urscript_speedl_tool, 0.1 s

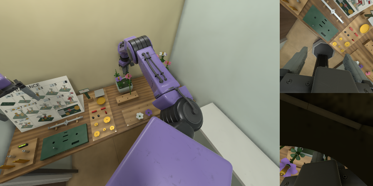R -123 573 682, -7 100 5, 60 0 80, 21. L -443 326 190, 0 100 0, 57 0 82, 94. Base. Head -55 52. Camera 730, 0 79 61, 100 0 0

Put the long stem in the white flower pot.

speedl(in_tool([0.008, 0.000, -0.087, 0.00, 0.00, 0.00]), a=5) # right
rq_move(199) # right
speedl(in_tool([0.000, 0.000, 0.000, 0.00, 0.00, 0.00]), a=5) # left
rq_move(0) # left
set_base([0.000, 0.000, 0.00])
set_head([0.00, 0.00])
